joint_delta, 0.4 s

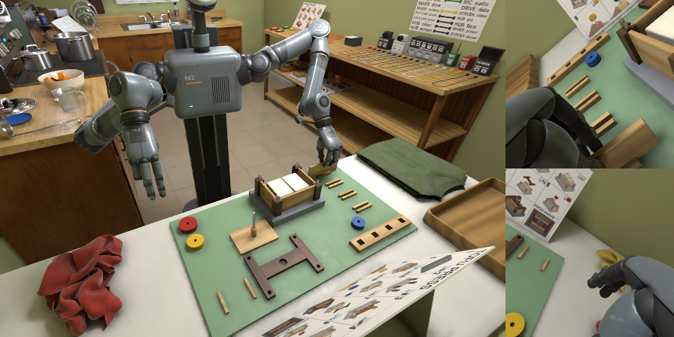R joints 42 51 -17 118 47 -101 44, 590 -223 254, 0 0 -100, 100 0 0, 96, tips 16 -12 122, 29 106 123, 6 107 124, -13 40 66. L joints 43 119 -78 140 31 -34 86, 448 372 75, 0 0 -100, -99 -17 0, 7, tips 17 -33 124, 24 -57 125, 6 -57 125, -13 -40 67. Torso joints 615. Camera 1155 -154 672, -76 25 -60, 31 95 0

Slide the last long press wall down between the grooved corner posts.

Rt500501500i500500500m500500500r500500500 L500500500500500500500493t500491498i500506499m500505498r500500499
